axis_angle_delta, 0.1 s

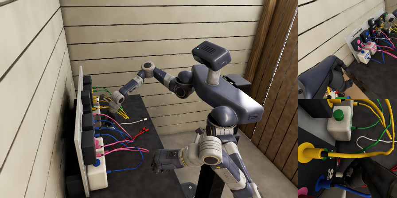R 609 -288 135, 58 49 -65, -16 -71 -68, 0, tips 15 36 125, 17 54 126, 6 45 63, -10 42 56, -22 42 51. L 406 342 386, 12 -25 -96, -88 43 -22, 12, tips 15 -28 124, 16 -66 125, 6 -44 75, -10 -40 66, -21 -39 59. Base. Camera 598 864 1014, -22 -83 -51, -97 24 2

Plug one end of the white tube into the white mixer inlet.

right position: 0.3 0.1 -0.1; rotation: -0.04 0.15 -0.99 0.5; gripper: 0.0; thumb: 0.1 1.1 -0.3; index: 0.1 -1.0 -0.3; middle: 0.0 -0.1 0.1; ring: 0.0 0.0 0.1; little: 0.0 0.0 0.0
left position: 0.0 0.0 0.0; gripper: 1.2; thumb: 0.0 0.0 0.0; index: 0.0 0.0 0.0; middle: 0.0 0.0 0.0; ring: 0.0 0.0 -0.1; little: 0.1 0.0 -0.1
base: 0.0 0.0 0.0
